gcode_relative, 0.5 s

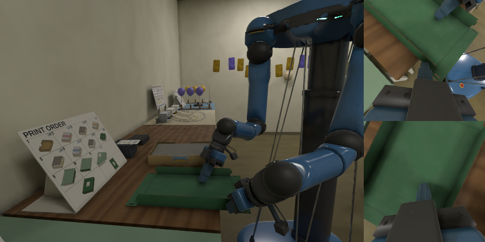R 504 -123 20, 50 -5 -86, -8 -100 0, 0. L 548 76 25, -5 -70 -72, -100 9 -1, 0. Base. Camera 942 463 395, -51 -84 -19, -85 52 -4

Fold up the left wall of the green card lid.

T1 G91 G1 X0.0 Y0.0 Z0.0 A0.0 B0.0 C0.0 S0.1
T2 G91 G1 X-18.1 Y-28.6 Z-5.9
